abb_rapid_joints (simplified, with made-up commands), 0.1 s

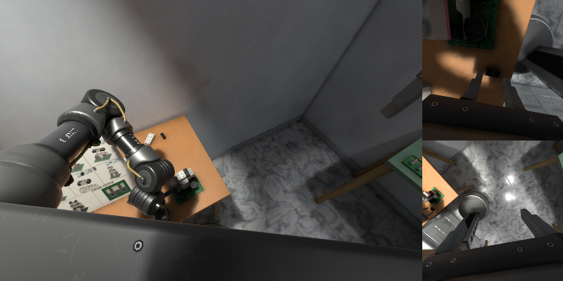R joints 159 47 -128 126 -81 44 147, 371 -351 521, 0 0 -100, 18 -98 0, 110. L joints 70 17 -132 135 -67 -47 -34, 225 199 49, 0 0 -100, -86 -51 0, 40. Torso joints 835. Camera 120 6 738, 55 6 -83, 10 -99 0
T_ROB_R: MoveAbsJ [158.9,47.4,-127.7,126.2,-80.8,44.3,147.0], v10, fine, tool0;
T_ROB_R: g_MoveTo 110.0;
T_ROB_L: MoveAbsJ [69.7,17.1,-131.9,135.1,-67.4,-47.2,-33.7], v10, fine, tool0;
T_ROB_L: g_MoveTo 40.5;
Set_torso [835.1];

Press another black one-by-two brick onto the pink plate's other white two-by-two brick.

T_ROB_R: MoveAbsJ [158.9,47.3,-127.6,126.1,-80.8,44.3,147.0], v10, fine, tool0;
T_ROB_L: MoveAbsJ [68.0,18.2,-131.3,133.1,-66.4,-47.7,-37.2], v80, fine, tool0;
